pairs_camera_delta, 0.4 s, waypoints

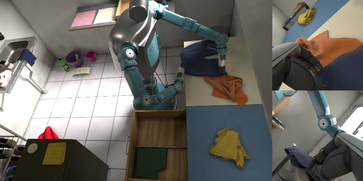R 351 -149 1596, 42 -20 89, 8 -97 -25, 0, tips 12 39 124, 22 47 124, 3 49 125. L 606 -142 1510, 23 60 76, 3 -79 61, 30, tips 15 -26 124, 21 -70 125, 4 -71 125. Base. Camera 2121, -24 -56 -79

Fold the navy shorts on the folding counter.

R: position x=+0 y=+0 z=+0 rotation rx=+0.0 ry=+0.0 rz=-0.1 thumb thumb_x=+8 thumb_y=+40 thumb_z=-24 index index_x=-5 index_y=-26 index_z=-16 middle middle_x=+3 middle_y=-14 middle_z=-8 | L: position x=-1 y=+3 z=+4 rotation rx=-0.4 ry=+0.8 rz=+0.4 grip=-9 thumb thumb_x=+0 thumb_y=-3 thumb_z=+0 index index_x=+0 index_y=+4 index_z=+0 middle middle_x=+0 middle_y=+2 middle_z=+0 | base forward=+0 left=+0 turn_left=+0.0
